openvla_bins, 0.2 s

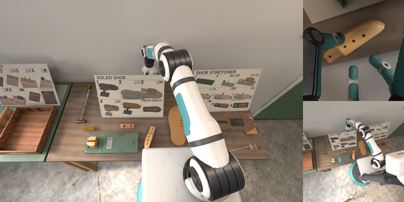R -10 -144 1073, 2 59 80, -33 -75 57, 56, tips 0 -35 147, 111 -36 131, 21 29 147, -21 29 147, -112 -36 130. Base. Camera 917, 0 -54 -84

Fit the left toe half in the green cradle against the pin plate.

131 133 139 126 123 119 85 128 127 128 128 128 128 128 128 128 128 128 128 128 128 128 128 128 128
